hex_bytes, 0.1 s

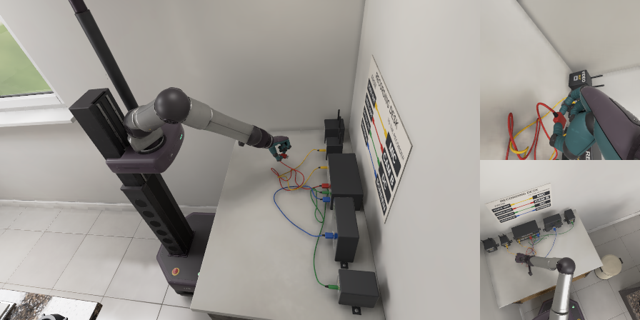R 53 814 857, 37 91 -21, 48 0 88, 7, tips 18 31 107, 19 61 108, 7 45 63, -10 42 56, -22 41 51. Base. Camera 911, -12 68 73, 98 18 0

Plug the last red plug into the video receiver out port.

8288B384C79F7FE726FFF800800800800800800800800800800800800800800800800800800
